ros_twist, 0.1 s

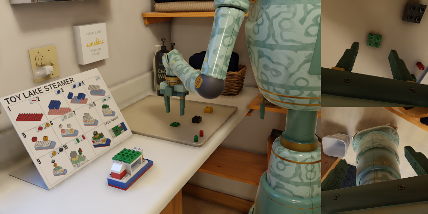R 250 -35 14, 0 0 -100, 0 -100 0, 110. L 257 403 70, 0 0 -100, -66 -75 0, 59. Base. Camera -943 589 522, 94 -10 -34, -12 -99 -5

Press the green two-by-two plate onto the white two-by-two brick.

right_twist: {linear: {x: 0.000, y: 0.000, z: 0.000}, angular: {x: 0.00, y: 0.00, z: 0.00}}
right_gripper: {position: 0.110}
left_twist: {linear: {x: 0.000, y: 0.000, z: 0.000}, angular: {x: 0.00, y: 0.00, z: 0.00}}
left_gripper: {position: 0.042}
cmd_vel: {linear: {x: 0.000, y: 0.000}, angular: {z: 0.00}}
